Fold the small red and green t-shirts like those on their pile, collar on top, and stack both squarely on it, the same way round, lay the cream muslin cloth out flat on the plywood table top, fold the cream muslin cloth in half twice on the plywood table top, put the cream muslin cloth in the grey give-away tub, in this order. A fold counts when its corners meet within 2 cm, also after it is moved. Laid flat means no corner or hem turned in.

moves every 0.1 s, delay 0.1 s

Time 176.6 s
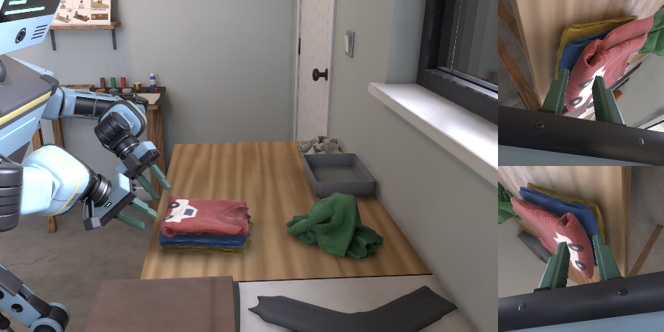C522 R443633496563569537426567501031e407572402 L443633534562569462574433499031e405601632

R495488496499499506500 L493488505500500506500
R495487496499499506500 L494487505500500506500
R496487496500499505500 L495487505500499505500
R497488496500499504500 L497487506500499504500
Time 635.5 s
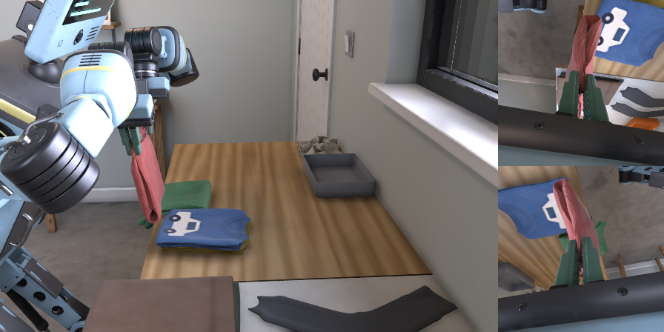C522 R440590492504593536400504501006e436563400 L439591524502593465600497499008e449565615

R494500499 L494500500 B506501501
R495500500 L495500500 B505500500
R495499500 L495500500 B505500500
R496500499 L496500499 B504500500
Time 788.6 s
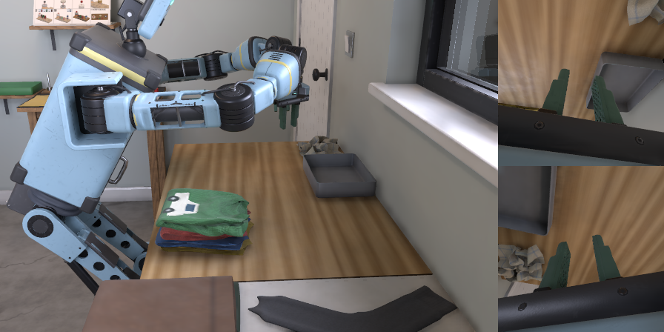C522 R532611610499599516413507450030e492577539 L529611654506594466600493500030e466582715

B501504501
B501505501
B502506501
B502507501
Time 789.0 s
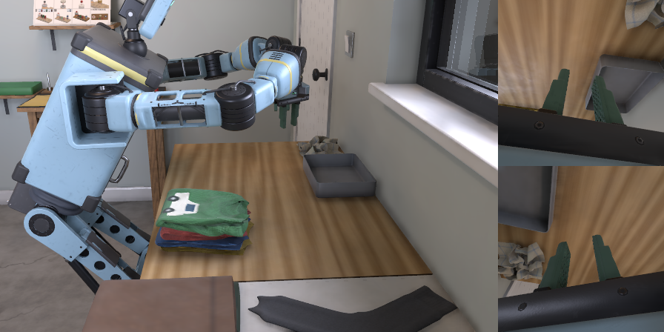C522 R532611613499599516414507450030e492577542 L529611656506594466600493500030e466582718

B502507502
B503507502
B503508502
B503509502
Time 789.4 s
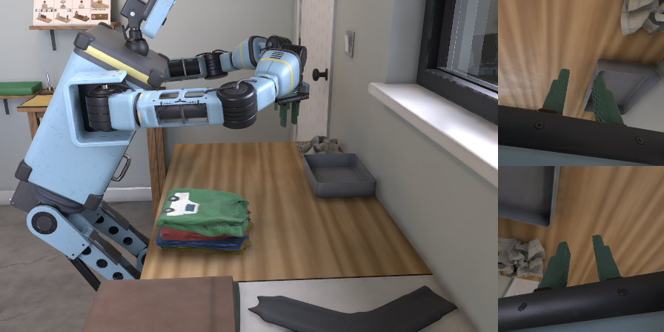C522 R533611617499599516414507450030e494577546 L530611660506594466600493501030e466582721

B503509502
B503509502
B503510502
B504510502
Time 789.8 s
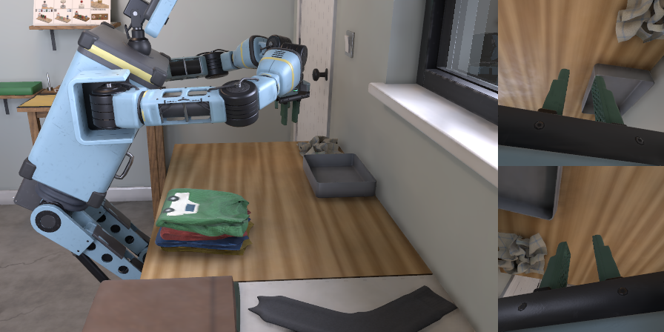C522 R533611622499599516414507449030e495577551 L530611665507594466600493501030e467582726

B504510502
B503510502
B503511502
B503511502
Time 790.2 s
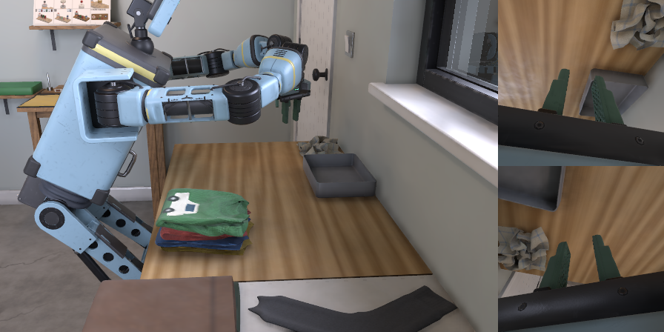C522 R534611628499599516414507449030e496577556 L531611671507594466600493502030e467582731

B504510502
B504509502
B503509502
B503509502
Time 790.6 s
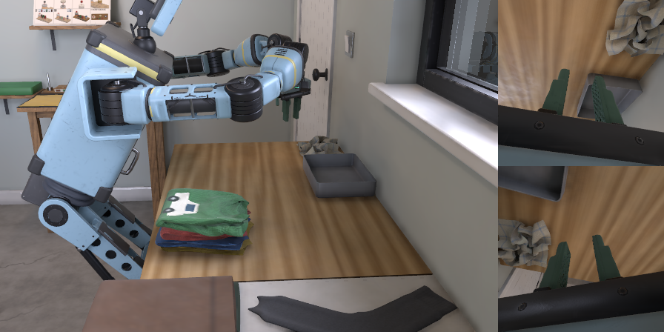C522 R536611633499599516415507448030e498577561 L532611676507594466600493502030e467582736

B503509502
B503508502
B502507502
B502507502
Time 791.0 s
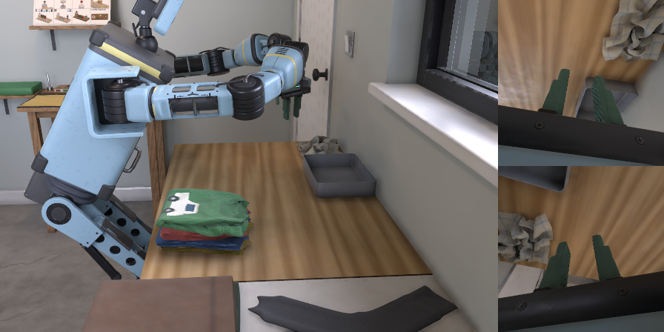C522 R536611638499599515415507448030e499577565 L532611681507594466600493503030e467582740

B502506501
B502505501
B502505501
B501504501
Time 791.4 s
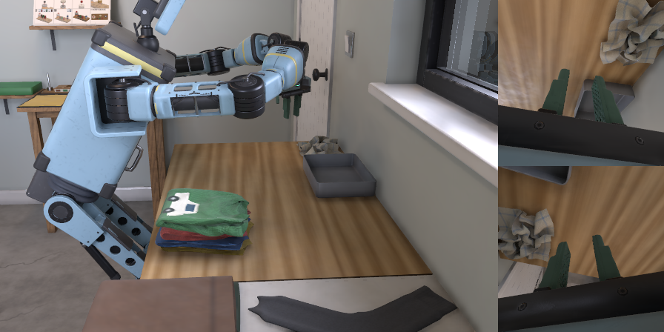C522 R536611641499599515415507447030e499577568 L533611684507594466600493503030e467582743

B501503500
hold
hold
hold
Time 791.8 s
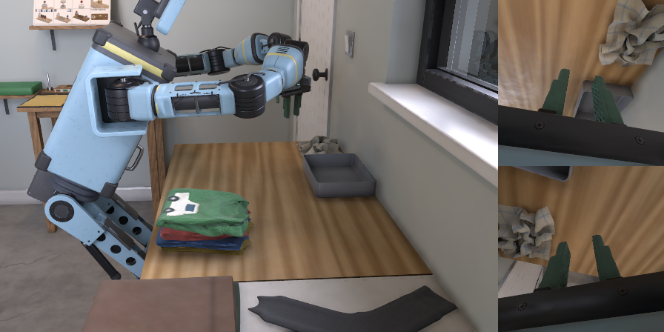C522 R537611641499599515415507447030e500577569 L533611685507594466600493503030e467582744

hold
hold
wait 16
B501498504
B503492517
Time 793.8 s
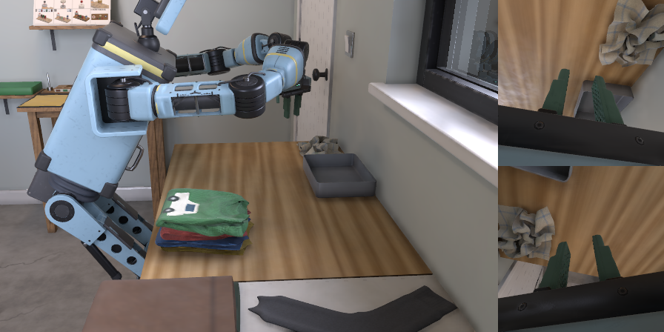C522 R537611641499599515415507447030e500577569 L533611685507594466600493503030e467582744

B505485533
B506482541
B505485535
B503492518
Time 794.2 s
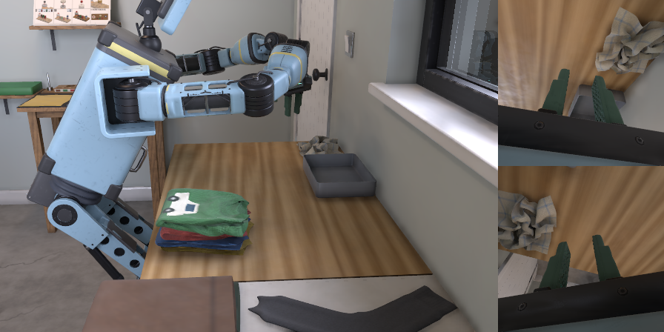C522 R538611650497599515421507439030e509577575 L530611692511594467599493513030e458582745

hold
hold
hold
hold
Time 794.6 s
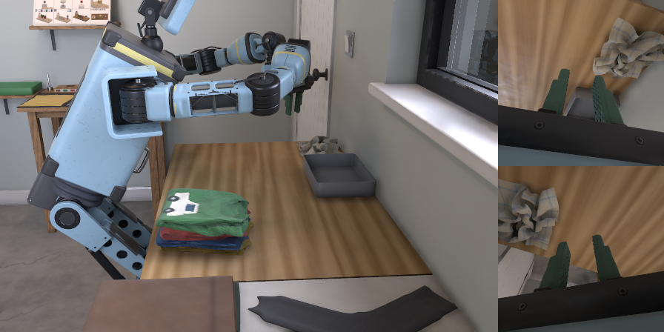C522 R538611652497599515422507438030e510577575 L530611694511594467599493515030e458582745

hold
hold
R505506504500503501500 L507506501500501501500
R511513508501505502500 L515512502499503501500
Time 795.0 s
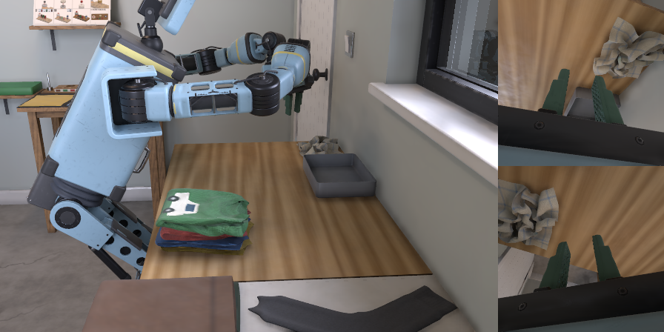C522 R539612652497599515421507439030e510577576 L531612694511594467599494514030e459582744

R515520510501507503500 L521518503499504502500
R516522511501508504500 L523521503499504502500
R516524510501509504500 L522524503499504502500
R516526508501509504500 L521526502499504501500
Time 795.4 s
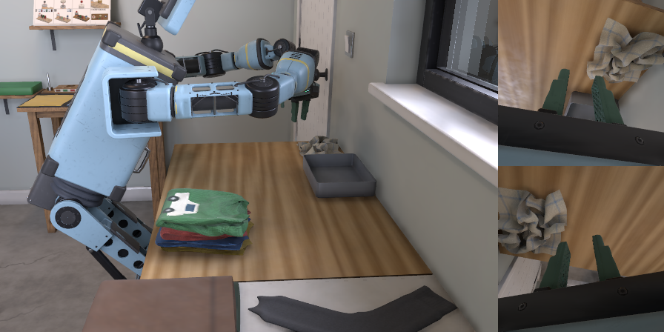C522 R546621656493598517414503449030e509581583 L540621695505594465600497508030e465584736

R516528505501507502500 L519528501499503501500
R516528503501504501500 L517529500499502501500
R514528502 L515529500
R512526501 L513528500
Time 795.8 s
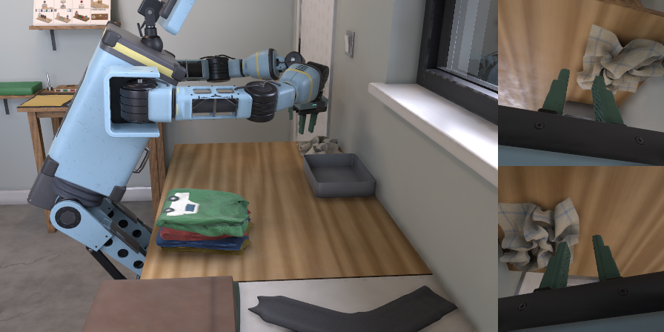C522 R553633658491598519411501455030e508586589 L547633696502593464600499504030e470588726

R510524501 L510526500
R508520500 L507522500
R505512500 L504513500
hold
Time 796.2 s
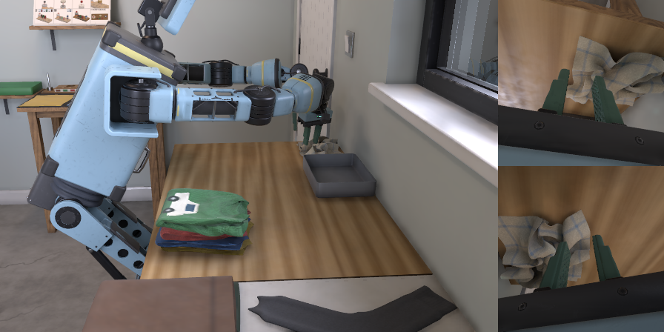C522 R556641657491598519411501455030e506589592 L550642696502593465600499504030e472591721

hold
hold
R500504500 L500504500
R499509501500498500500 L500509500
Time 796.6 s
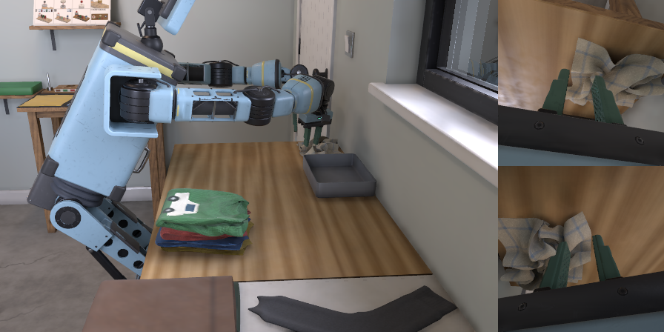C522 R556642658492598519411501455030e506590593 L550643696503593465600499504030e472591721

R499512501500497500500 L500513501
R499513501500497500500 L500513501
R498515500500497500500 L500514501
R498515501500496500500 L500514501
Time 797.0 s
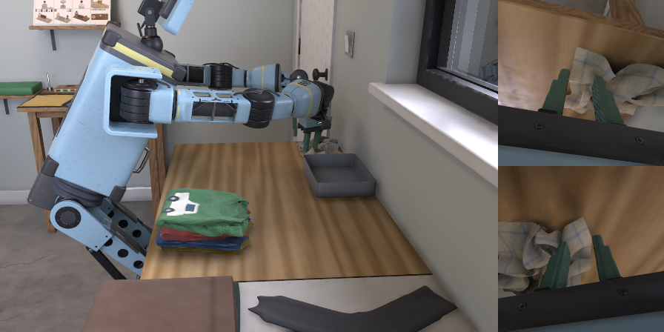C522 R555648658491598518413501451030e506592594 L550648696503593465600499504030e472594720

R499513501500497500500 L500513502
R499510501500498500500 L500510502
L500506501
hold
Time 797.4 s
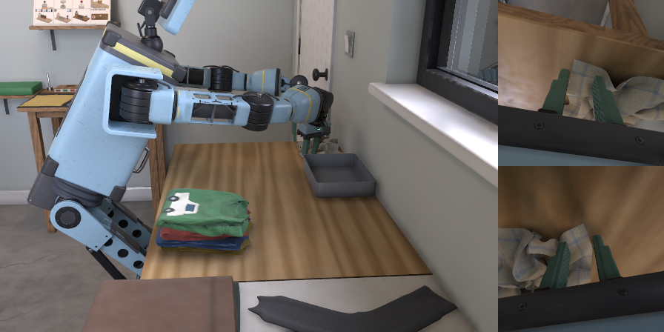C522 R555652658490598518415501448030e505594595 L550653697503593465600499504030e472595719

R500500500
hold
R500501500 L500501500
R500503500 L500503500
R500506501 L500506499
R500507501 L500507498
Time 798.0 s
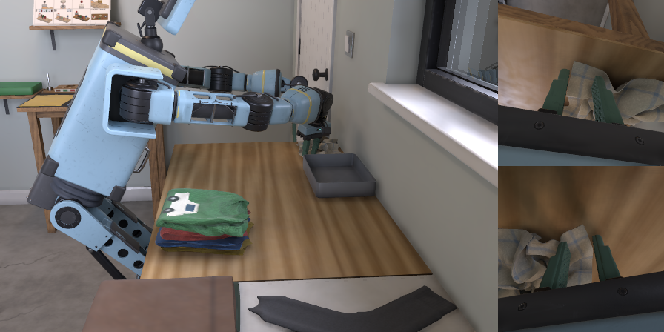C522 R555653658490598518415501448030e505595596 L550654697503594465600499504030e472596718

R500507500 L500507498
R499506500 L500505499
L500505499
R500505500
